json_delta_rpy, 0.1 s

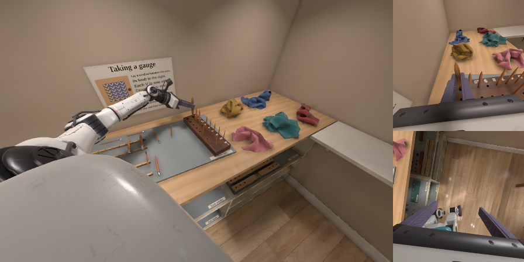R 274 -280 331, 15 4 -99, -29 -95 -8, 128. L 631 552 136, 82 -23 -52, -26 -97 2, 14. Base. Head 42 41. Camera 132 57 544, 56 51 -66, 67 -74 0

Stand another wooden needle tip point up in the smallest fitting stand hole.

{"left": {"position": {"x": 1.4, "y": -0.1, "z": -3.4}, "rotation": {"roll": 0.3, "pitch": -0.3, "yaw": 0.1}, "grip": 0.00}}
